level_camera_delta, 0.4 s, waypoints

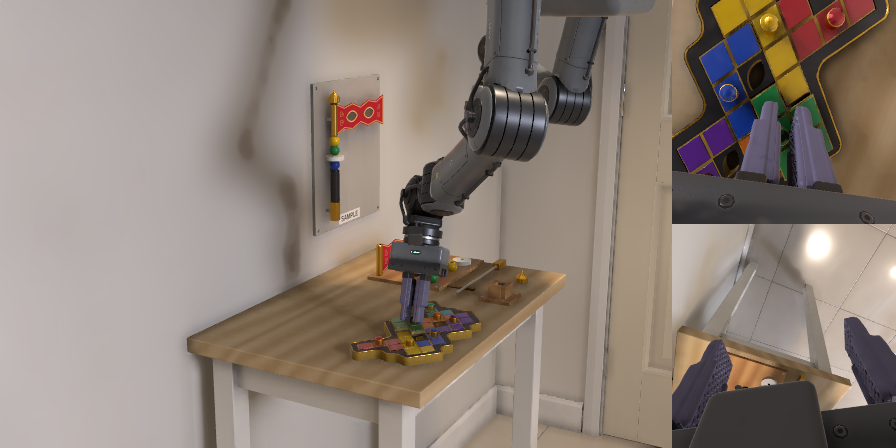R 370 327 2202, -6 100 -6, 100 6 1, 94. L 127 532 1493, -14 94 -31, -91 0 42, 13. Base. Camera 1333, 0 24 97, 100 1 0

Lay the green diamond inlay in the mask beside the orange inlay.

R500500500 L501506499500500500488 B500500500
